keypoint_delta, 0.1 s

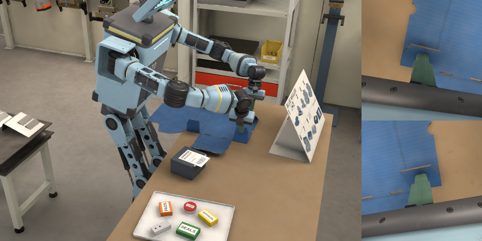R 298 1092 1741, 10 95 29, 93 1 -37, 0. L 365 1093 1915, -10 95 -29, -93 0 36, 0. Base. Camera 1148, 0 51 86, 100 0 0

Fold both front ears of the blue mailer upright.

R507520520492504493501504490 L492520481504502508504502508 B500500500
